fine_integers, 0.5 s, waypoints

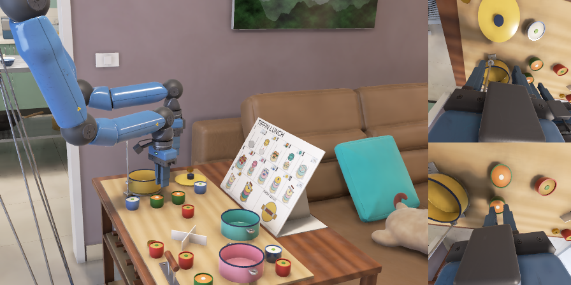R 480 -15 899, 0 1 -100, 32 -95 -1, 18. L 567 137 956, 0 0 -100, 0 -100 0, 60. Base. Camera 3 -1484 1539, 39 87 -31, 91 -40 3
47968,-1538,89859,-30858,-5102,34,1801,56692,13714,95607,-31367,-2,47,6000,0,0,0

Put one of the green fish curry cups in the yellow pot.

47747,-20822,90611,-30972,-5130,3,1801,55180,-1044,89189,-31396,1671,61,6000,11,3,1
